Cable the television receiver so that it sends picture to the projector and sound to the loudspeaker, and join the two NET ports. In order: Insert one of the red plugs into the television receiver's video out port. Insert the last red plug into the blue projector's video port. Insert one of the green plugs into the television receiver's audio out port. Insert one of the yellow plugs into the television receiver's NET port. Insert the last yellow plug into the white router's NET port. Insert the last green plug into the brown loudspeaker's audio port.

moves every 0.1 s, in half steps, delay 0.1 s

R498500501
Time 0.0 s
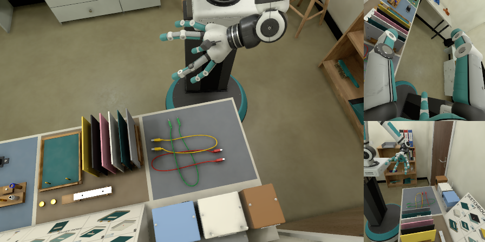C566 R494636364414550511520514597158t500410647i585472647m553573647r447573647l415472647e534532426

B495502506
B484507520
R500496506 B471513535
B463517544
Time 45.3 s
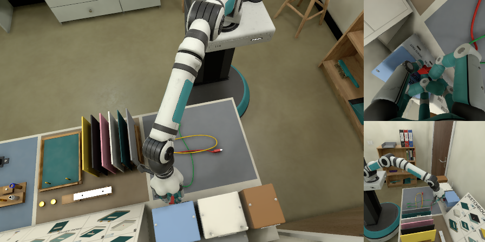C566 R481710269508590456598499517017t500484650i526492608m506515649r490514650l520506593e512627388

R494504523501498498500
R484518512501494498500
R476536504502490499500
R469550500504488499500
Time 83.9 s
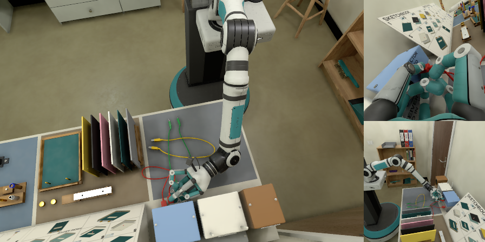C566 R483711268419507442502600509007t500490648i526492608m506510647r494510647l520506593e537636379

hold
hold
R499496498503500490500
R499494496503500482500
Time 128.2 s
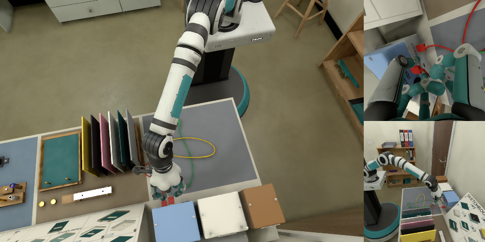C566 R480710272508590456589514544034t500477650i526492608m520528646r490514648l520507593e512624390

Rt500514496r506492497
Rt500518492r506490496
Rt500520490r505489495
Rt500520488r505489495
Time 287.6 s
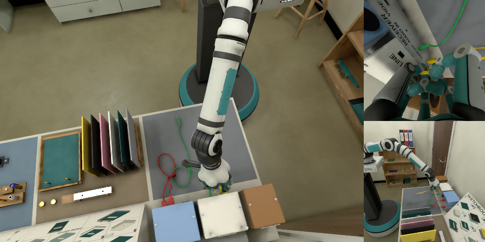C566 R522710276520590461595493532014t500492647i526492608m508517650r491515650l520506593e534600385

R506496493493500517500
R506496493494500513500
hold
R504496493499500498500
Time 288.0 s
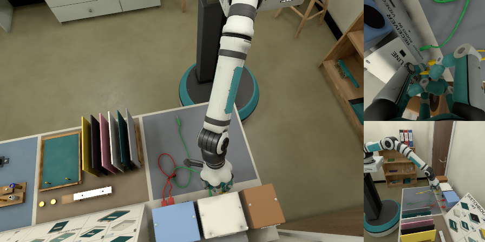C566 R522710276513591460595501532014t500492647i526492608m508518650r491515650l520506593e537598385

R504496493500500494500
R504496493500500494500
hold
R504496493
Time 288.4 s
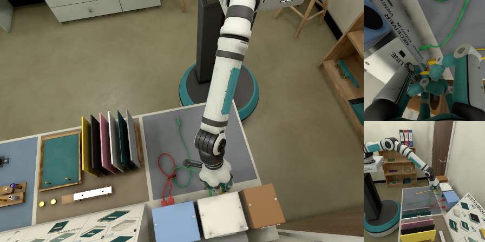C566 R522710276516590461595497532014t500492647i526492608m509518650r491515650l520506593e536600384

hold
hold
R503496497
R500496500
R500498500498504501500
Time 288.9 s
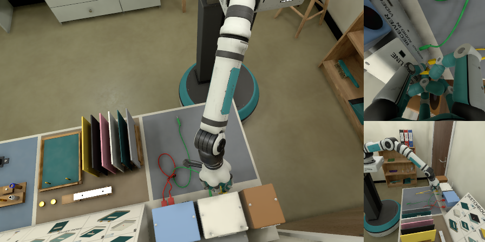C566 R522710276516590460595497532014t500492647i526492608m508518650r491515650l520506593e536599385

R500496500499508502500
R501496498
hold
hold
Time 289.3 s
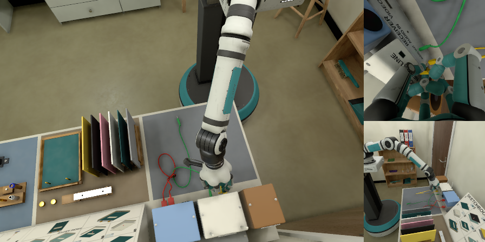C566 R522710276515591460596497528014t500493647i526492608m508518650r491516650l520506593e536598385

R502498501
R504498501500500500500
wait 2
Rt500506495m502502500r498502500
Rt500489500m503504500r497504500
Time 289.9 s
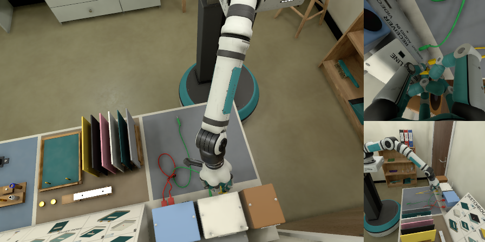C566 R522710276515591460596497528014t500492647i526492608m508518649r491516650l520506593e536598385

Rm504505500r497504500
R502496501t500489499
Rt500489500m502500499r499501499
Rt500494500m501498498r499500498
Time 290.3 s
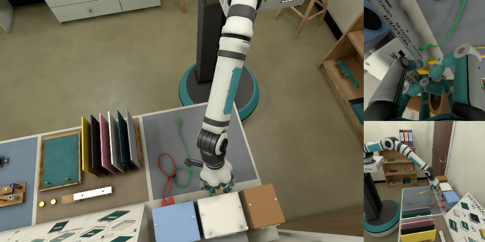C566 R523710276515591460596497528030t500479645i526492608m512522649r488520650l520506593e536598385

Rt500498501m501498498r498500498
Rm502499499r498500498
Rm502500499
Rt500501500
Rr499501500
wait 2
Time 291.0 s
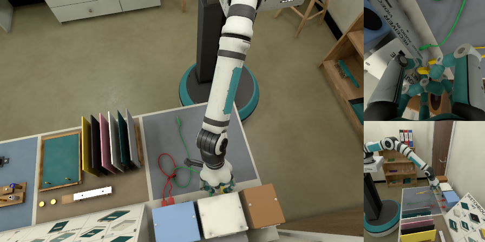C566 R523710276515591460596497528032t500478646i526492608m514520647r486520647l520506593e536598385

R501498502498502499500
R501500502496504501500
R504500501496506501500
R504500501496506499500
hold
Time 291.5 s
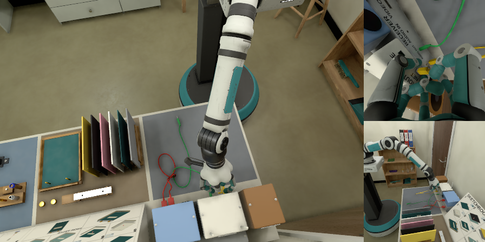C566 R523710276513590457597498525032t500478646i526492608m514520647r486520647l520506593e537597385

hold
hold
Rt500511501m496494500r504494500
Rr504493500
